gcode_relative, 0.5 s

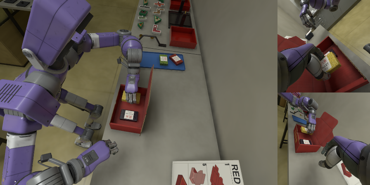R 403 -264 950, 17 22 -96, 60 75 27, 25, tips 15 27 125, 21 67 125, 4 67 125, -13 67 121. L 438 47 878, 12 -3 -99, -4 100 -3, 56, tips 15 -11 124, 21 -82 125, 4 -82 125, -13 -81 122. Base. Camera 515 -350 1528, -5 55 -83, 98 18 6

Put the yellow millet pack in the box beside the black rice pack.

T1 G91 G1 X0.0 Y0.0 Z0.0 A0.0 B0.0 C0.0 S25.4
T2 G91 G1 X0.3 Y-1.8 Z-62.1 A0.0 B0.0 C0.0 S40.7
